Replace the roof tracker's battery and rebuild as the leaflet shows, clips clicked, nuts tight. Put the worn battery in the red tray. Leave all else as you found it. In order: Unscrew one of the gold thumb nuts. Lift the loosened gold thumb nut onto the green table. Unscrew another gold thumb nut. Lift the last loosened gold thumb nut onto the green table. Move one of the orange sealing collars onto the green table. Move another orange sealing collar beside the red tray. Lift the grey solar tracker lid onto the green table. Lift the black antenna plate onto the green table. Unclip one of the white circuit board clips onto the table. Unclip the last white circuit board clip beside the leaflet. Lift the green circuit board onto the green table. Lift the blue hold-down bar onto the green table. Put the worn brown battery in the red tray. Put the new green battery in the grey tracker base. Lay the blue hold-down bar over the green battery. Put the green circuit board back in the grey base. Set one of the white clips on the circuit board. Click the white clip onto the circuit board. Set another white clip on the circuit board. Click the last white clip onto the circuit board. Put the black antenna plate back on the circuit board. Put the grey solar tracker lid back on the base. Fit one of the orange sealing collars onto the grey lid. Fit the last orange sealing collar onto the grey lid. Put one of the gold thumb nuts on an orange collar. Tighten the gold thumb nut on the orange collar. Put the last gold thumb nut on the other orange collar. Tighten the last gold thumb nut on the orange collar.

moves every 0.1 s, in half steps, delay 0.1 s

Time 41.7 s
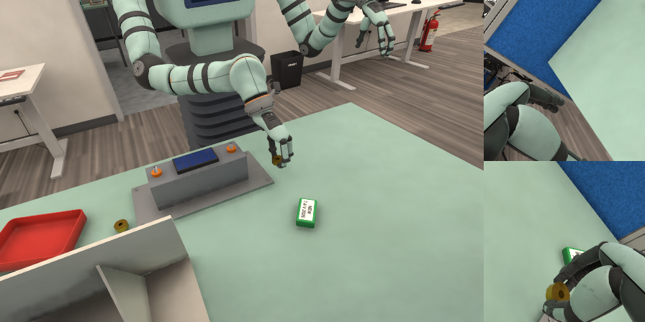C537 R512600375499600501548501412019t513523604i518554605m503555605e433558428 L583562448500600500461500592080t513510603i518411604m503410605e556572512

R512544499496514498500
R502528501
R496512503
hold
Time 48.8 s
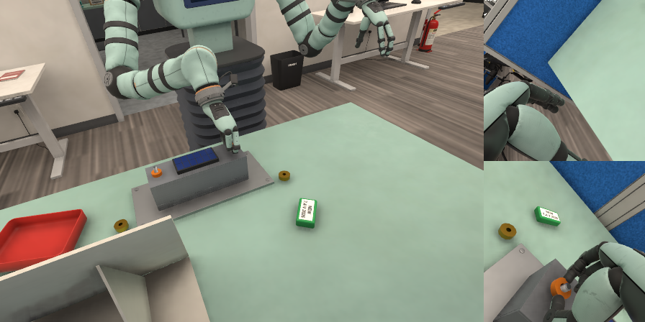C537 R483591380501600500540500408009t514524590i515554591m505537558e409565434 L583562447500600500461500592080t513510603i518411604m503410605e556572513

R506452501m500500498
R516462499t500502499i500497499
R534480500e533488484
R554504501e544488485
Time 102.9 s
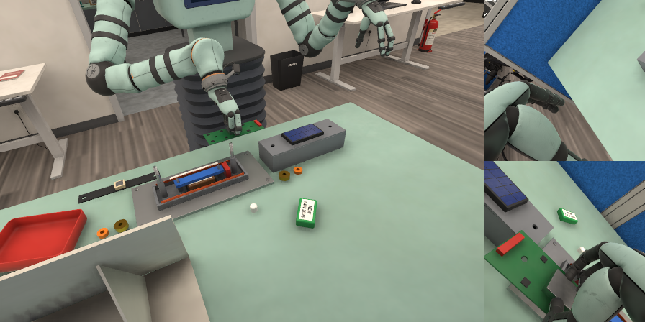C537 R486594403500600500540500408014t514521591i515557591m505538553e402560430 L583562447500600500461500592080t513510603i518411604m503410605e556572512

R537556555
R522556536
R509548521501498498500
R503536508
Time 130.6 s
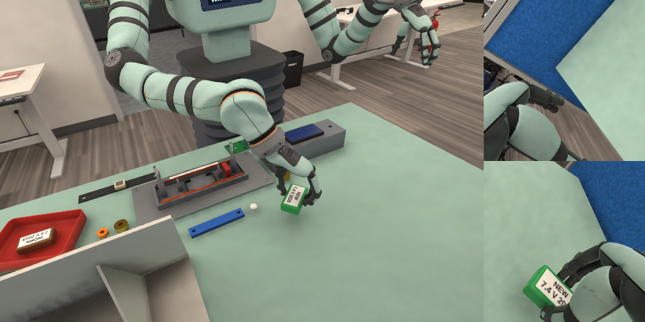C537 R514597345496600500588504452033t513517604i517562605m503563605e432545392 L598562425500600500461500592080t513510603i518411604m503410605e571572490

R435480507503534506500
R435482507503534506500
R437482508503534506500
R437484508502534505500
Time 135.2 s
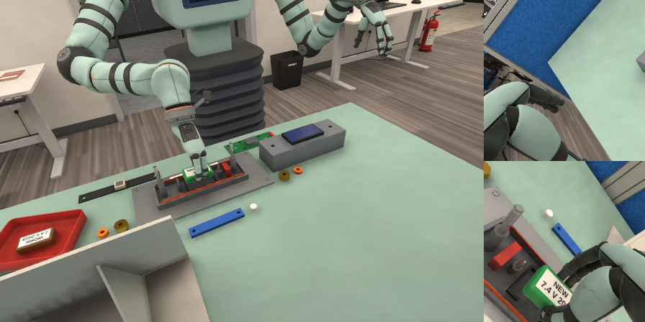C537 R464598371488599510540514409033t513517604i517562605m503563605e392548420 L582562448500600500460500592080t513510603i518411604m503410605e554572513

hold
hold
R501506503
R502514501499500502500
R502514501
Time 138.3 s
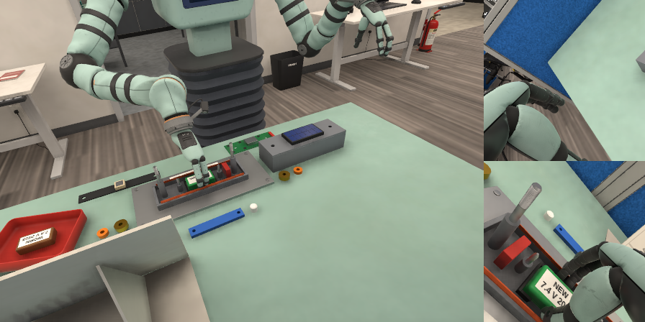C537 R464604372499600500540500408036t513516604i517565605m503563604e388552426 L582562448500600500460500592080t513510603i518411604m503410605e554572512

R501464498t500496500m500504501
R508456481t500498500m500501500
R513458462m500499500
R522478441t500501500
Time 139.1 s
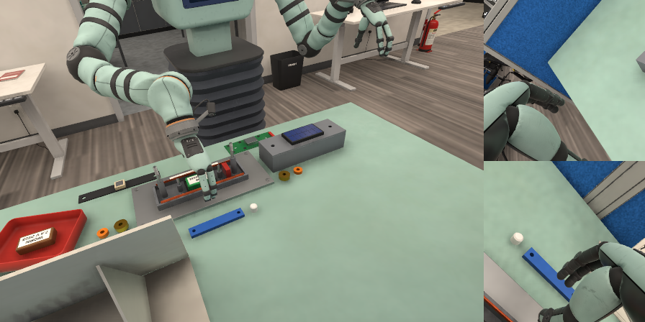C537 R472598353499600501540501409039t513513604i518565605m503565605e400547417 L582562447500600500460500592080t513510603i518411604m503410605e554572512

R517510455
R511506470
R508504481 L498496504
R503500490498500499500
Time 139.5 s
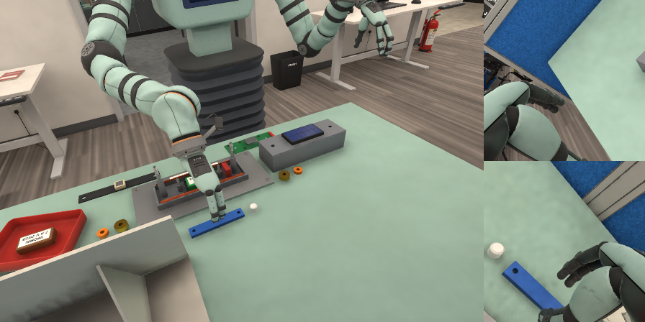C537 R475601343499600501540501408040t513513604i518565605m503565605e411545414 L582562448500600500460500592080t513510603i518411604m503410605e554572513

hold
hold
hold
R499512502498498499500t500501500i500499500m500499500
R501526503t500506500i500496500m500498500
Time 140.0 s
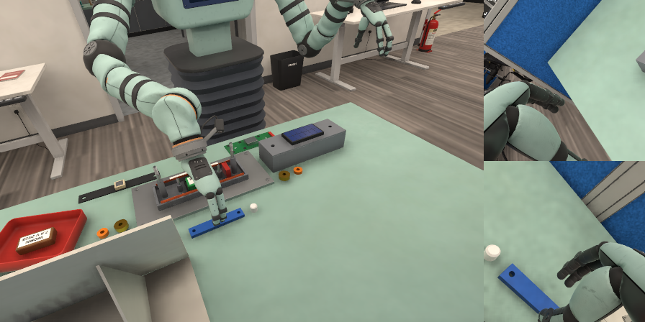C537 R476601342500600500540500409040t513513604i518565605m503565605e413544414 L582562448500600500460500592080t513510603i518411604m503410605e554572513

R498534504500498500500t500502500i500498500
R498536504t500503500i500498500
R499520502t500499500m500498500
R499504502t500499500
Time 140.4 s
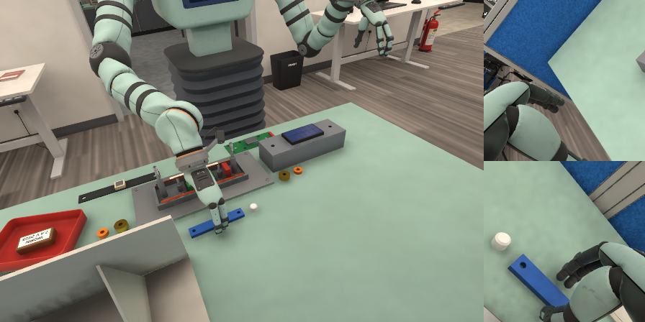C537 R476609343500600500542500409034t513517604i517563605m503564605e416546415 L582562448500600500460500592080t513510603i518411604m503410605e554572513

Rt500500499
Rt500501500
Rt500502500i500497500m501497500
Rt500508500i500492500m500492500
Rt500509500i500490500m500491500
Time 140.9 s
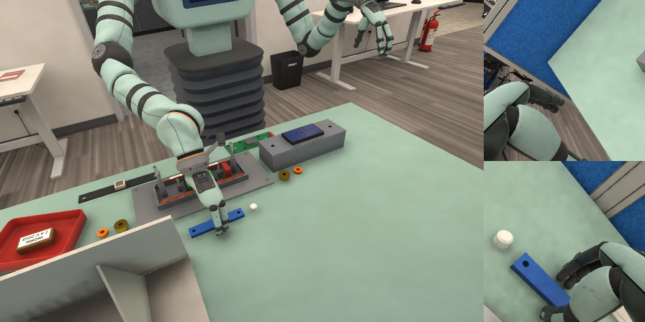C537 R476610342500600500542500409032t513517604i517562605m503562605e416546415 L582562448500600500460500592080t513510603i518411604m503410605e554572513

Rt500506499i500495499m500499499
Rt501511497i500491497m500497498
Rt501515496i500490497m500495498
R496498503t501513496
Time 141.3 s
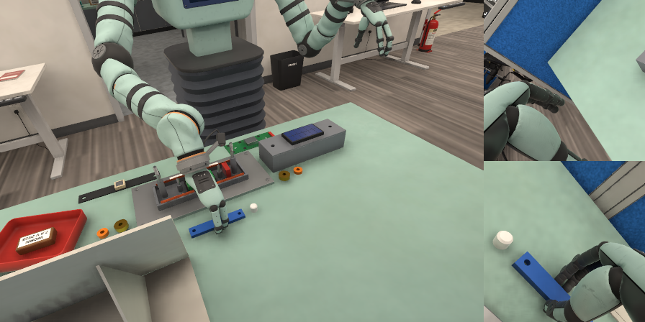C537 R476610342500600500542500409019t513524604i517556605m503556605e416546415 L582562448500600500460500592080t513510603i518411604m503410605e554572513

R496488503
R498476504t501513496i499491497m501494498
R494456515e467490494
R489440530
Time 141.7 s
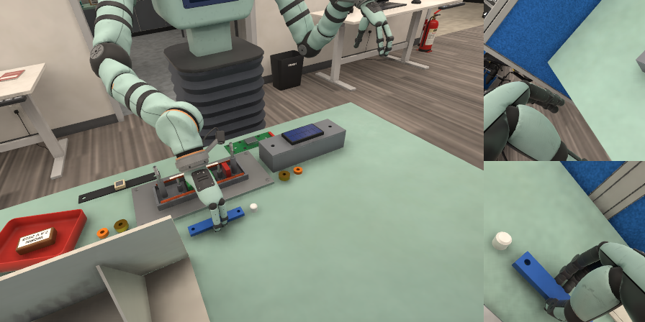C537 R476608343500600500542500409017t513525604i518555605m503555605e415546415 L582562448500600500460500592080t513510603i518411604m503410605e555572513

R479438552
R472444569500502500500
R470452579
R469462581
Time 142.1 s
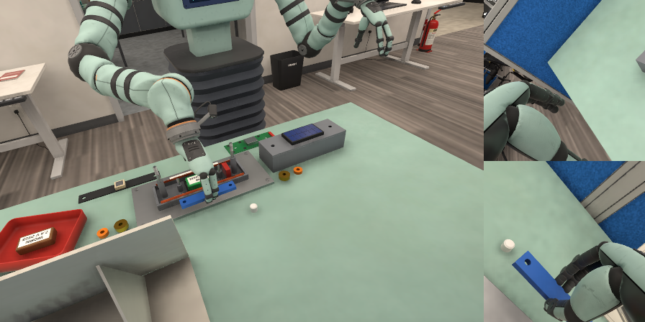C537 R472595353500600499541499409017t513525604i517555605m504555605e400546416 L582562448500600500460500592080t513510603i518411604m503410605e555572513

R471476575503502499500
R476492567
R483510545
R490520524
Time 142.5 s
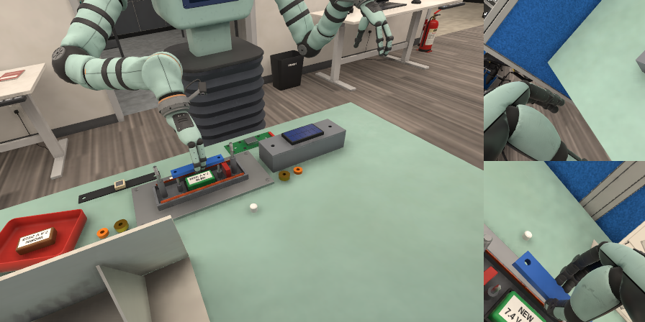C537 R465591369501600499540499408017t513525604i517555605m504555605e388547422 L582562448500600500460500592080t513510603i518411604m503410605e555572512

R497516510
R500506504
R499500502
hold
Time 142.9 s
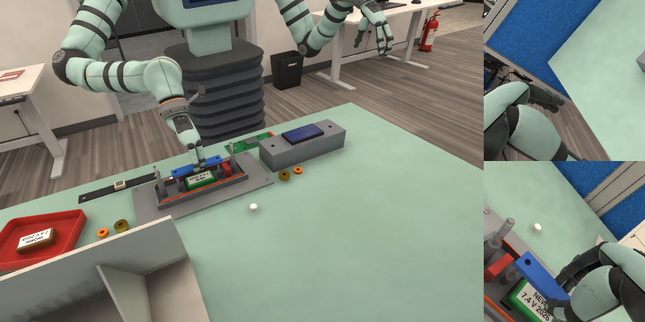C537 R464594372500600500540500408017t513525604i517555605m504555605e386549424 L582562448500600500460500592080t513510603i518411604m503410605e555572512

hold
hold
R500500504499498502500
R500504504500494504500
R500510504
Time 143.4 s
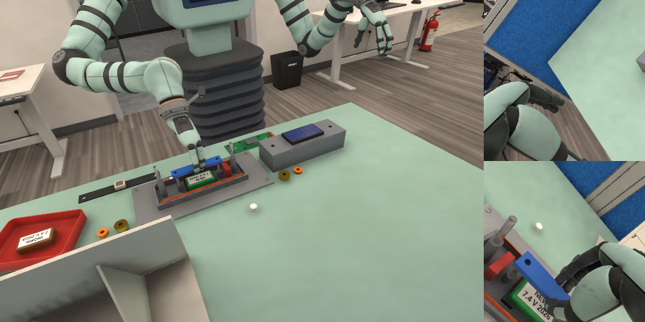C537 R464595372499600500541500409017t513525604i517555605m504555605e386549424 L582562448500600500460500592080t513510603i518411604m503410605e555572512

R499514502
R499520502
R499526502
R499522502
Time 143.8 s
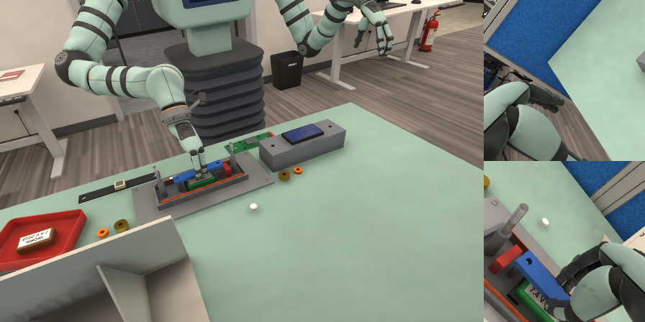C537 R464599372498600500542501409017t513525604i517555605m504555605e387550424 L582562448500600500460500592080t513510603i518411604m503410605e555572512

R499510502
R499502502
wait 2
Rt500507498i500496499m500497499
Rt500499500i500499500m500499500
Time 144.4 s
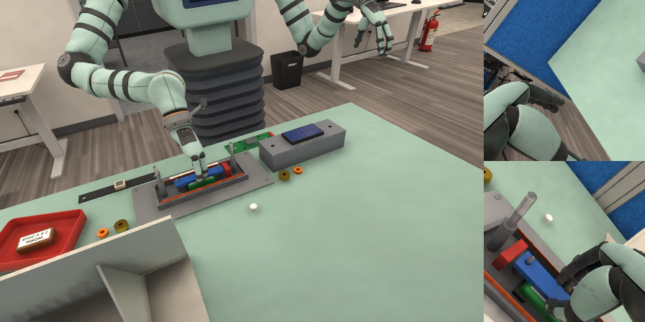C537 R464602372498600500542501409019t513524604i517555605m504555605e388551425 L582562448500600500460500592080t513510603i518411604m503410605e555572512

Ri500501500m500501500
Rt500499500i500502500m500502500
Rt500499500i500503500m500503500
Rt500498500i500503500m500503500
Rt500495500i500506500m500505500
R499498502t500495500i500507500
hold
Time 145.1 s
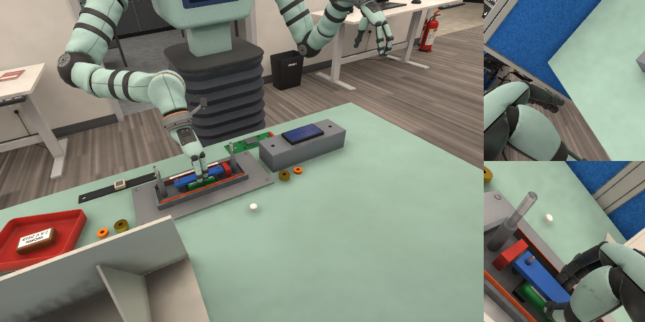C537 R464602372498600500542501409026t513521604i517559605m504559605e387551425 L582562448500600500460500592080t513510603i518411604m503410605e555572512

Rt500498500i501501500
R499488502
R499470502e494484490
R499462502
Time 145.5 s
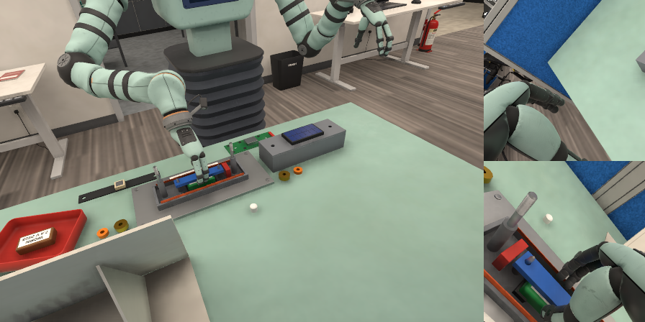C537 R464601372498600500542501409033t513518604i518563605m504562605e387551425 L582562448500600500460500592080t513510603i518411604m503410605e555572512

R501466503
R499476502
hold
R500494500
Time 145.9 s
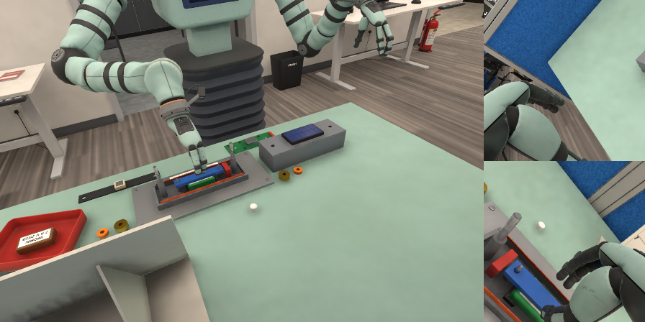C537 R464595372498600500542501409033t513517604i518563605m504562605e386548423 L582562448500600500460500592080t513510603i518411604m503410605e555572513

hold
hold
Rt500498501i499501501
Rt500493502i499507502m500493497
Rt500484501i497517501m500482483
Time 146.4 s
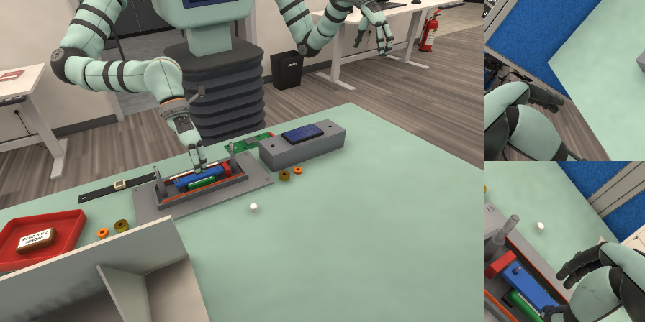C537 R464595372498600500542501409034t512516605i518564605m504562605e386548423 L582562448500600500460500592080t513510603i518411604m503410605e555572512

Rt500478499i496522499m501476467
Rt500479497i496518497m502484464
Rt500487498m501494477
hold
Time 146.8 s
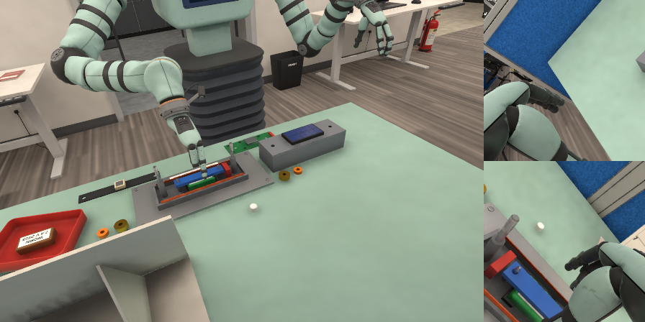C537 R464595372498600500542501409056t512493604i513587604m505537569e386548423 L582562448500600500460500592080t513510603i518411604m503410605e555572513

Rm500500496
hold
hold
R502480505t501505501i500491499
R505462512t501509500i500484492
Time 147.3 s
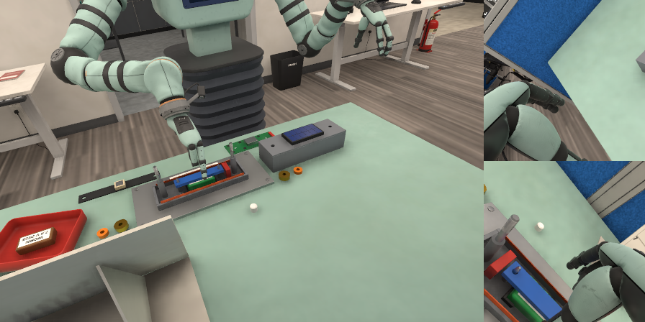C537 R464595372498600500542501409061t512490603i513589604m505537562e386548423 L582562448500600500460500592080t513510603i518411604m503410605e555572513

R520446531t500511495i500484488
R537440554t500513489i500489489
R551456575500500500500t500511487
R560476588t500511491i500497498
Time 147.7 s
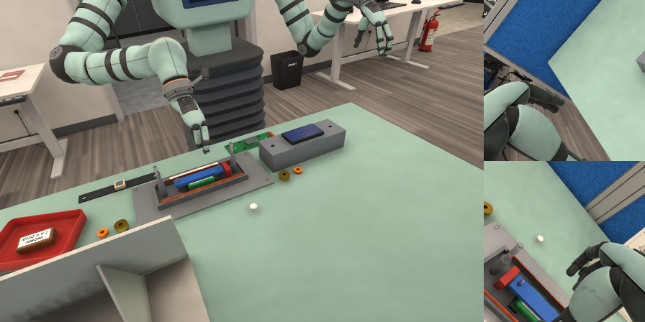C537 R469584378499600499542500409038t513503600i513569593m505537562e388547421 L582562448500600500460500592080t513510603i518411604m503410605e555572513

R564488593t499503495i500497499
R564498593500502500500t500503499
R562508589501502498500t500502500
R559522585t500505499i500497499m500500499e562538524
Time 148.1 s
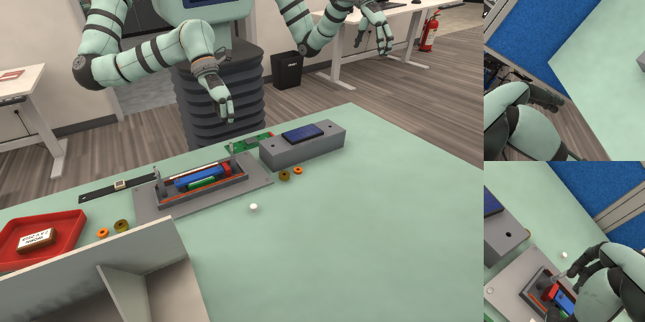C537 R482582398499600499542500409027t513511591i513565591m505537562e400554423 L582562448500600500460500592080t513510603i518411604m503410605e555572512

R549548574t500501500i500499500m500499500e547532527
R536570555t500502500i500497500m500500499e530528529
R521572534t501499500i500501500m500500501e513520523
R507566517i500501500e501512512
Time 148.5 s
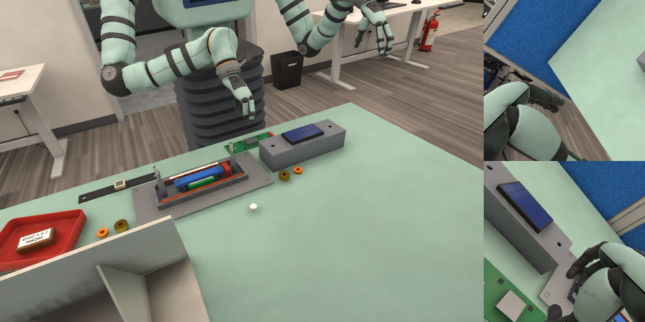C537 R493592414499600500541500409023t513515591i514563591m505537562e410562429 L582562448500600500460500592080t513510603i518411604m503410605e554572513

R501546507t500499500e497506505
R499528502e496502503
R499512502e497500501
Re498498499
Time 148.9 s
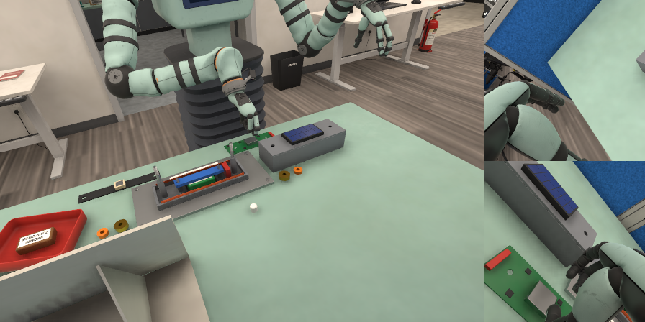C537 R495604416499600500542500409024t513514590i513564591m505537563e411564431 L582562448500600500460500592080t513510603i518411604m503410605e555572512

hold
hold
R497510501499502497500
R497524501
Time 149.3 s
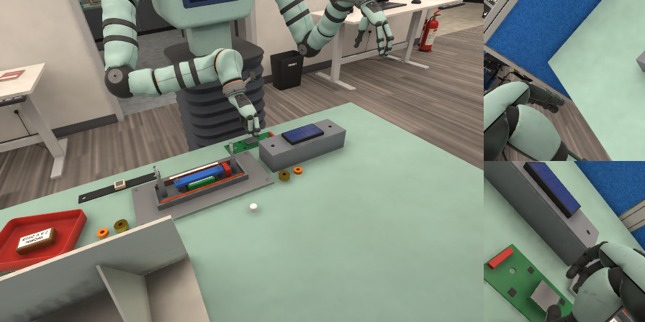C537 R495604416499600500542500409024t513514590i513564591m505537563e410563431 L582562448500600500460500592080t513510603i518411604m503410605e554572513

R497534501
R497536501
R497522501
hold
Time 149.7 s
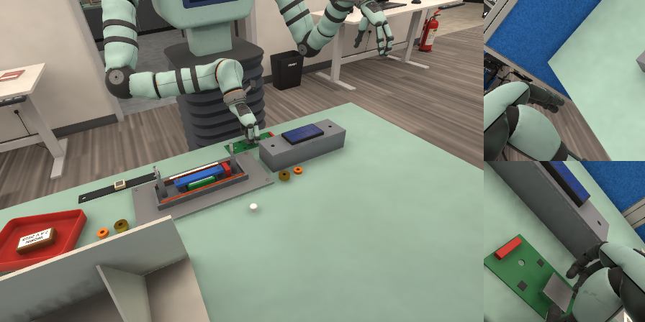C537 R495612416500600500541500409024t513514590i513564591m505537563e410564432 L582562448500600500460500592080t513510603i518411604m503410605e554572513

hold
R499496502
Rt500502500i500498501
Rt501508500i501492501
Rt501508500i500495500
Rt500503500i500498499m500500499
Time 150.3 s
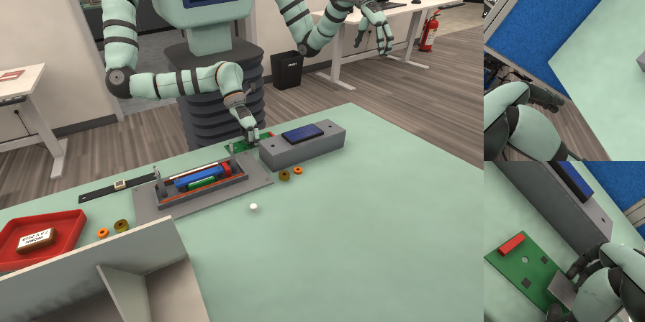C537 R495612416500600500541500409021t513516591i514562592m505537563e410565433 L582562448500600500460500592080t513510603i518411604m503410605e554572513

Rt500505498i501495497m500500497
Rt501508497i502491496
Ri501492497m500500497
R499488502t501509497i501491497m500500497
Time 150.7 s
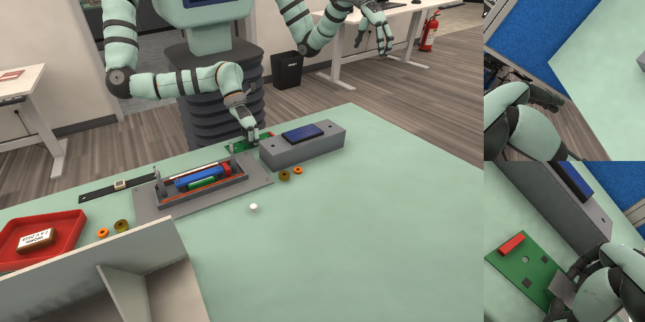C537 R495612416500600500541500409014t514521590i514558590m505537560e410565433 L582562448500600500460500592080t513510603i518411604m503410605e554572513

R497474501e500494491
R489450490m500500497e492488485
R481432476e483482480
R464428456500502500500e471472473
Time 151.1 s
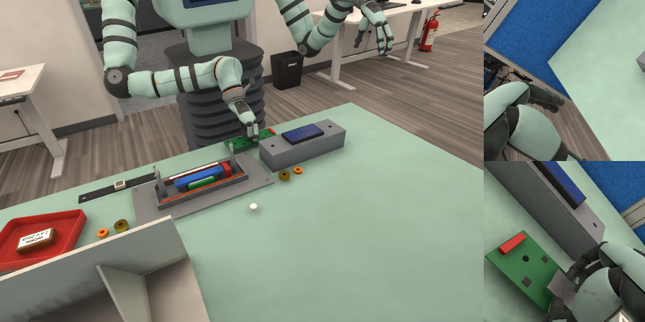C537 R494607415501600500541499409013t514522590i514558591m505537557e409563431 L582562448500600500460500592080t513510603i518411604m503410605e555572512

R452434436m500500498
R444444425
R440452421
R440456421m500501498
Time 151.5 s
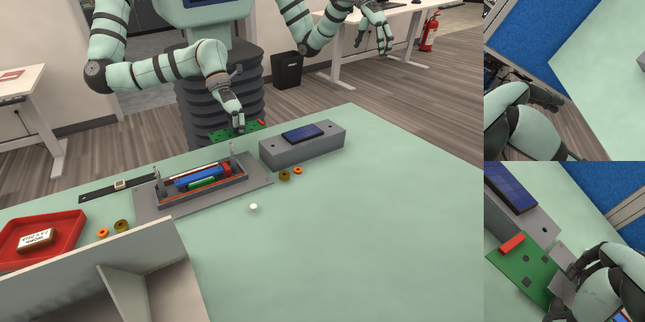C537 R485593402501600500540499408013t514522590i514558591m505537555e400556425 L582562448500600500460500592080t513510603i518411604m503410605e554572513

R441458419
R439462418500502500500e452446479
R438468420
R448492432
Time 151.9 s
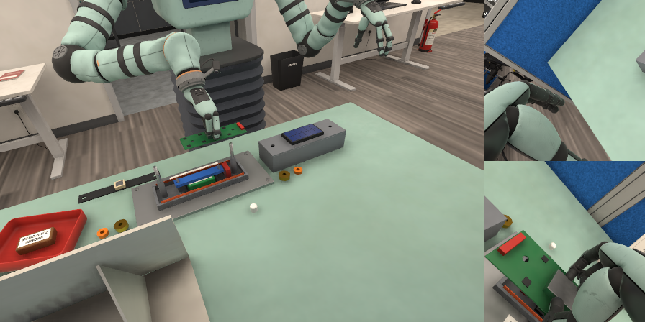C537 R471584383501600500540500408014t514522590i514558591m505538553e388544419 L582562448500600500460500592080t513510603i518411604m503410605e554572513

R460520447
R477548470
R493562492
R498552504
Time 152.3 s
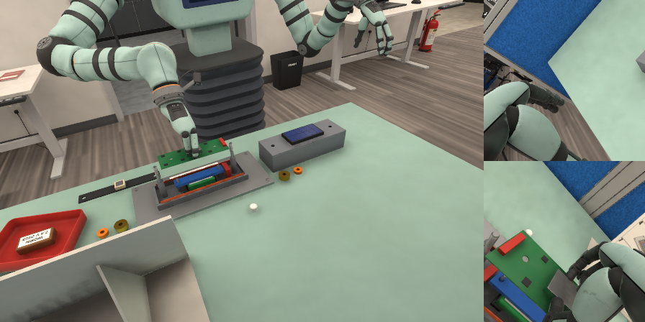C537 R463588371501600500539500408014t514522590i514558591m505538553e384542420 L582562448500600500460500592080t513510603i518411604m503410605e554572513

R502532505
R501514503
hold
hold
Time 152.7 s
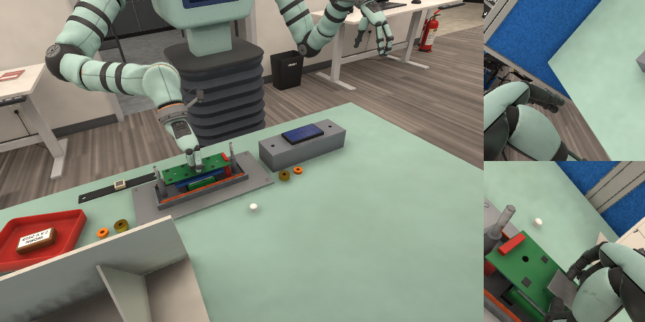C537 R463597371501600500539500408014t514522590i514558591m505538553e385546422 L582562448500600500460500592080t513510603i518411604m503410605e554572513

hold
R500502504501500498500
R502506505
R501508503501498498500
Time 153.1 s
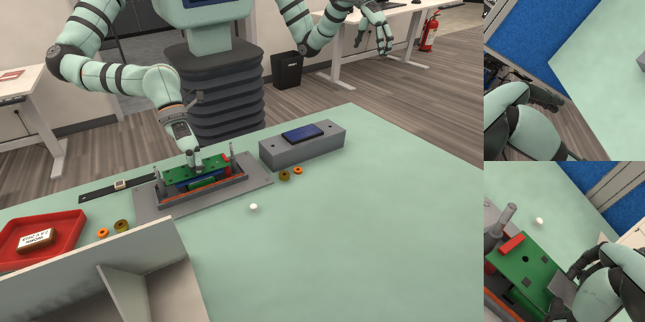C537 R463598371501600500539500408014t514522590i514558591m505538553e385546422 L582562448500600500460500592080t513510603i518411604m503410605e554572513

R499510502
R499512502
R501514503
R501512503
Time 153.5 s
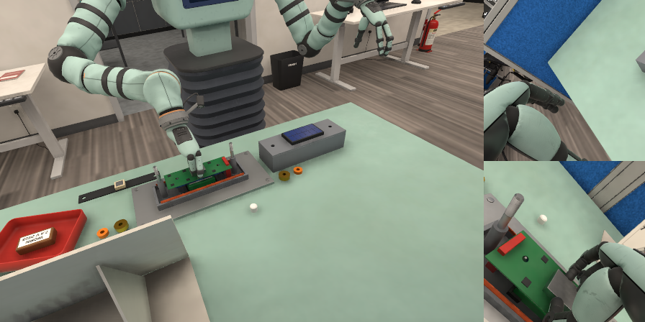C537 R463601371502600501540500408014t514522590i514558591m505538553e385547423 L582562448500600500460500592080t513510603i518411604m503410605e554572513

R499506502
R499502502
hold
hold
Rt500505499i501495499
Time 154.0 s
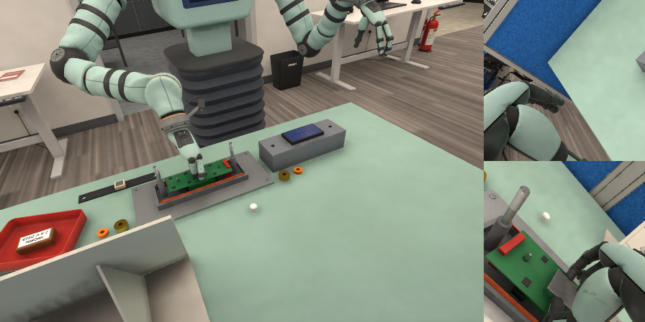C537 R463603372502600501540500408015t514521591i514558591m505538553e385548423 L582562448500600500460500592080t513510603i518411604m503410605e554572513

Rt500500501i500499500
Rt500499500i500501500
Rt500498500i500502500
Rt500498500i500502500
Rt500497500i500503500
Rt499494500i499506500m500499504
Rt499494500i499507500m500498506
Rt500497500i499506500m500498506
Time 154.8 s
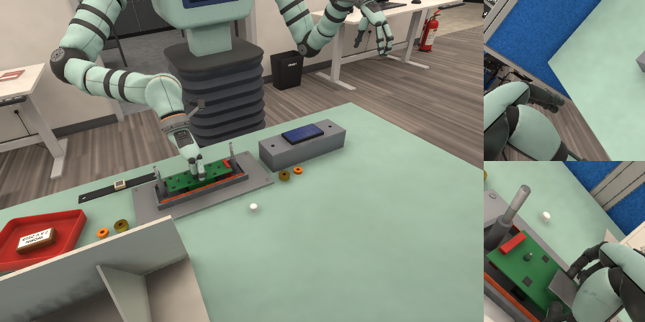C537 R463603372502600501540500408022t514516590i514563591m505537555e385548423 L582562448500600500460500592080t513510603i518411604m503410605e555572512

Rt500499500m500500505
R499488502i499502501m500501504
R499470502t500501500i500500501
R499462502t500503500i500496500m500500501
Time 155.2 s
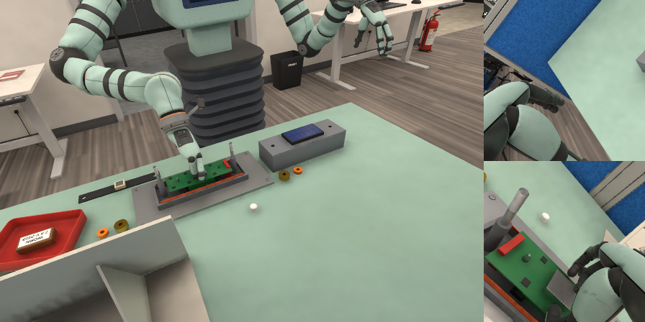C537 R463601372502600501540500408026t513514590i513568591m505537561e385548423 L582562448500600500460500592080t513510603i518411604m503410605e555572512

R499466502t500506499i501493498m500500497
R499476502t500499500i500499500m500500501
R501486503i500501500
Rm500500502
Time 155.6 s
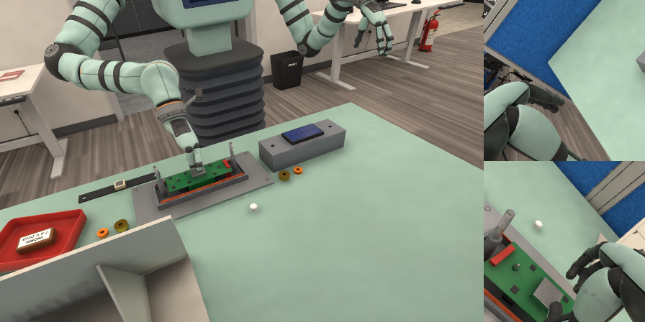C537 R463596372502600501540500408021t513516590i513564591m505537561e384545422 L582562448500600500460500592080t513510603i518411604m503410605e554572513

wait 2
Rt500499501i500501502m500500501
R499498502t500496506i500506508m500501508
Rt501488512i501516512m499511528
Rt500481512i502522510m498536540
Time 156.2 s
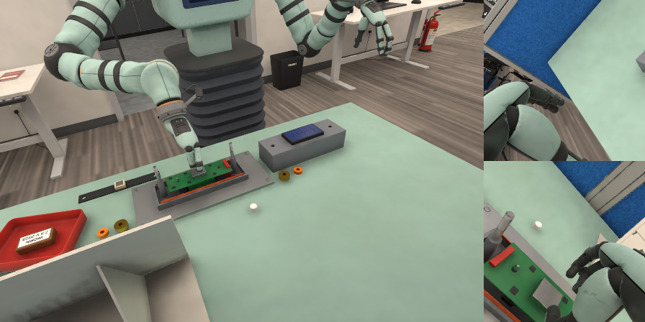C537 R463595372502600501540500408027t513513592i513567594m505537565e384545422 L582562448500600500460500592080t513510603i518411604m503410605e554572513

Rt499481507i504514505m499548532
Rt500488501i503504501m500542513
Rt499495499i503501500m500522501
Rt499498499m500509499
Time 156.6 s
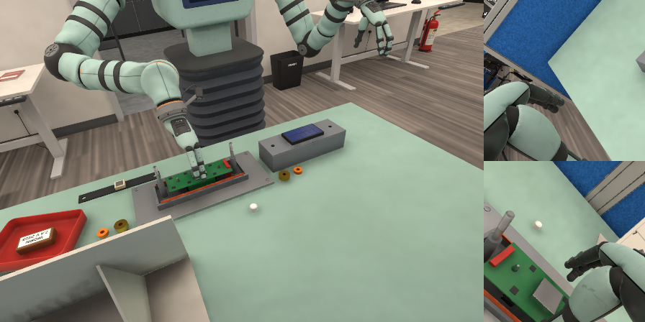C537 R463595372502600501540500408079t513492604i516586605m504581606e384545422 L582562448500600500460500592080t513510603i518411604m503410605e554572513

hold
hold
R499494502t500505501i500498500m500498500
R503488499t500512501i500492501m500492500
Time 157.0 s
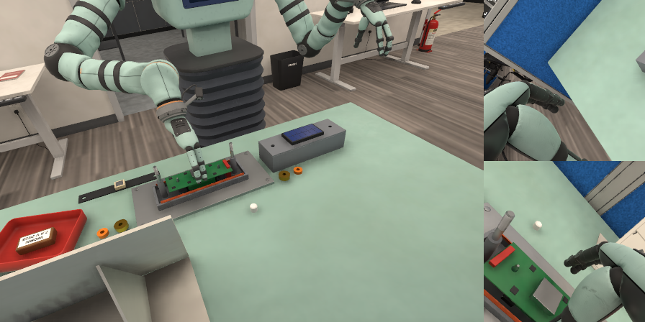C537 R463595372502600501540500408081t512490603i518589604m504590605e384545422 L582562448500600500460500592080t513510603i518411604m503410605e554572513

R517476489t500516501i500488501m500487500
R537470477t500514500i500486500m500487500
R561488462t500513500i500488500m500488500
R578510451499500502500t500513500i500488500m500488500
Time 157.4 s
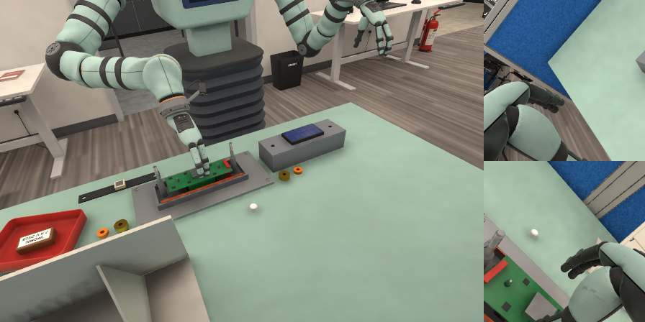C537 R467592369502600501540500408060t512505604i518576605m504577605e388544419 L582562448500600500460500592080t513510603i518411604m503410605e554572513

R584524447t500507500i500488500m500488500
R581530450497500501500t500505500i500495500m500490500
R571526456t500503500i500495500m500495500
R557520465t501500500i500499500m500501500
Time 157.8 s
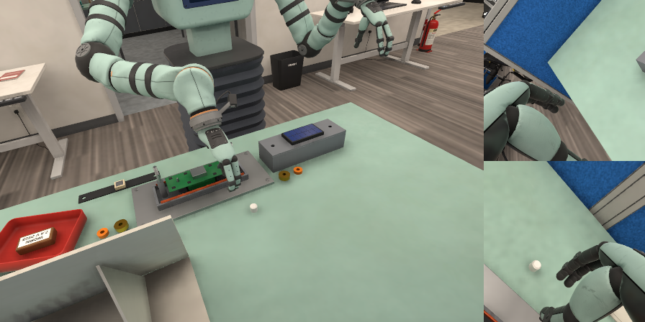C537 R485597357500600501540501408035t512516604i518563605m504563605e410545414 L582562448500600500460500592080t513510603i518411604m503410605e555572512

R540514476496502500500t501505499i500495499m500500499
R524508485t500499500i500499500m500499500
R510502494t500503500i500498500m500498500
Rt500500501i500501501m500499501
